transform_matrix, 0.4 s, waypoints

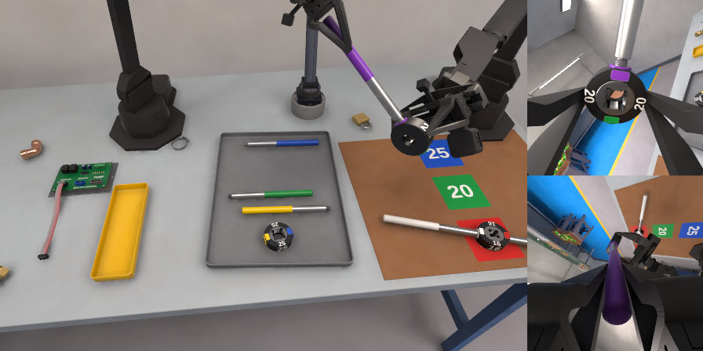R 342 -2 388, 50 60 -63, -87 29 -40, 16. L 433 106 274, 75 -66 1, -46 -52 -72, 59. Camera 839 -132 647, -67 -1 -75, 2 100 -2
right matrix: 0.056 -0.867 0.495 0.342 -0.747 0.293 0.597 -0.002 -0.662 -0.403 -0.631 0.388; gripper: 0.016
left matrix: -0.480 -0.456 0.750 0.433 -0.537 -0.524 -0.662 0.106 0.694 -0.720 0.007 0.274; gripper: 0.059

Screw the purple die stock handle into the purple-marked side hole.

right matrix: -0.621 -0.599 0.505 0.344 -0.259 0.765 0.589 -0.003 -0.739 0.235 -0.631 0.388; gripper: 0.005
left matrix: -0.481 -0.454 0.750 0.433 -0.538 -0.523 -0.661 0.106 0.693 -0.721 0.008 0.274; gripper: 0.049
